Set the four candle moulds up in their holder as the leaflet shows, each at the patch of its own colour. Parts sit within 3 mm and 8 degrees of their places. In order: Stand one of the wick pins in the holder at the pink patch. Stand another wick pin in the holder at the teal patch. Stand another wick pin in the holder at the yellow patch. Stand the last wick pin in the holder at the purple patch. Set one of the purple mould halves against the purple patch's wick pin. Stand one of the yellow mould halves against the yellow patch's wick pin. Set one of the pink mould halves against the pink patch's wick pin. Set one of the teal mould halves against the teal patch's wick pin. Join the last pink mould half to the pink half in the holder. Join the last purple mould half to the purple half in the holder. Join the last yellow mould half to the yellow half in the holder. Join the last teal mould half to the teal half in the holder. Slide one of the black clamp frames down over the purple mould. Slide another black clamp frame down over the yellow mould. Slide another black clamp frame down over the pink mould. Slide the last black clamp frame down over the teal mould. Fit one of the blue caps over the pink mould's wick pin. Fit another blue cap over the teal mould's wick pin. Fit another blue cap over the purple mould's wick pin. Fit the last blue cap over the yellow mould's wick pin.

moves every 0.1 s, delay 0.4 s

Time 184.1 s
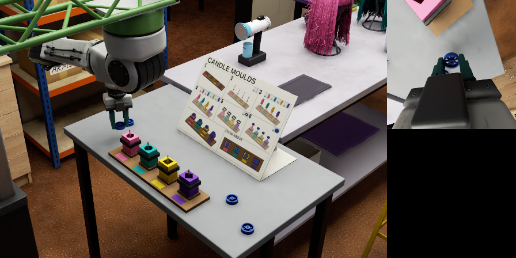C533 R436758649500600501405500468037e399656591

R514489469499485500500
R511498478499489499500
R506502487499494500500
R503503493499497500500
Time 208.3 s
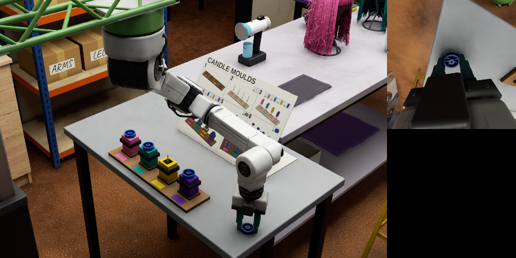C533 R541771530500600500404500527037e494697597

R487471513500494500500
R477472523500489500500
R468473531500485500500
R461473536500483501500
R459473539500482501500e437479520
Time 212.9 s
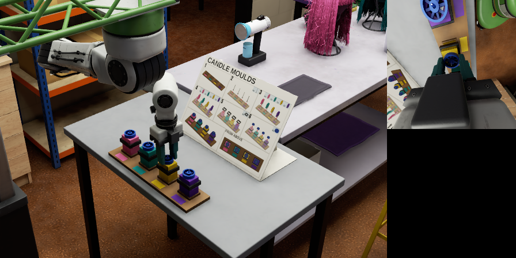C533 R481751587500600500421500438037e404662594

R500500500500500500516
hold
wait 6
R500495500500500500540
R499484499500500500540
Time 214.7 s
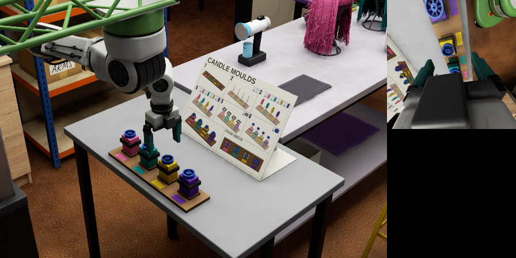C533 R477735587500600500421500438094e398650592

R498498500
R499499500
hold
hold
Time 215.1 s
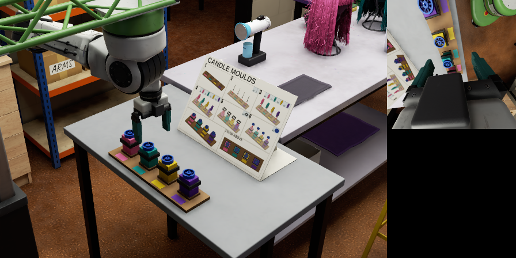C533 R470725585500600500422500438094e392639585

hold
hold
hold
hold
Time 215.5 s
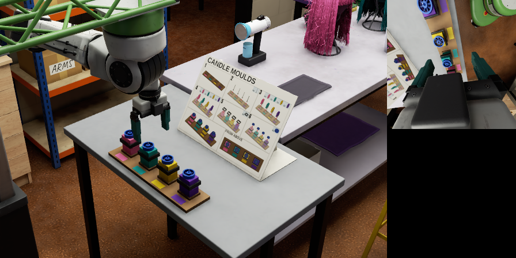C533 R469725585500600500421500438094e391638584

hold
hold
hold
hold
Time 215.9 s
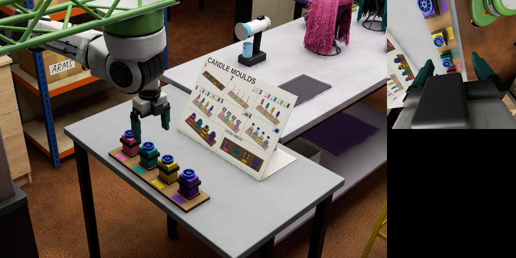C533 R469725585500600500421500438094e391638584

hold
hold
hold
hold
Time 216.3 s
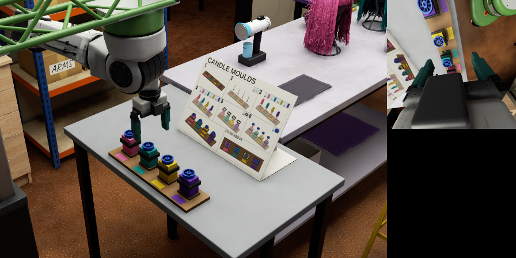C533 R469725585500600500421500438094e391638584

done
